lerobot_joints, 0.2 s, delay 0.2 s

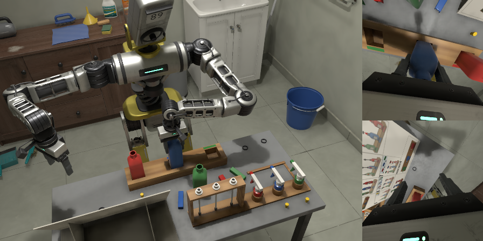R joints 92 82 -77 108 -85 104 -104, 369 -410 280, 0 0 -100, -76 -65 -1, 84. L joints 71 18 -86 119 74 -97 99, 296 11 139, 0 0 -100, 0 -100 0, 56. Torso joints 417. Base. Camera 1184 -170 1101, -72 18 -67, 29 95 -6
{"right_j1.pos": 92.2, "right_j2.pos": 82.4, "right_j3.pos": -77.4, "right_j4.pos": 107.6, "right_j5.pos": -85.1, "right_j6.pos": 103.6, "right_j7.pos": -104.4, "right_grip.pos": 76, "left_j1.pos": 71.2, "left_j2.pos": 18.2, "left_j3.pos": -86.0, "left_j4.pos": 119.0, "left_j5.pos": 73.6, "left_j6.pos": -96.9, "left_j7.pos": 99.1, "left_grip.pos": 51, "t1.pos": 417.1, "forward.pos": 0.0, "left.pos": 0.0, "turn_left.pos": 0.0}

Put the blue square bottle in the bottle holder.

{"right_j1.pos": 92.2, "right_j2.pos": 82.4, "right_j3.pos": -77.4, "right_j4.pos": 107.6, "right_j5.pos": -85.1, "right_j6.pos": 103.6, "right_j7.pos": -104.4, "right_grip.pos": 76, "left_j1.pos": 70.2, "left_j2.pos": 18.4, "left_j3.pos": -87.1, "left_j4.pos": 118.5, "left_j5.pos": 72.0, "left_j6.pos": -95.9, "left_j7.pos": 98.6, "left_grip.pos": 43, "t1.pos": 417.1, "forward.pos": -0.2, "left.pos": 0.0, "turn_left.pos": 0.0}
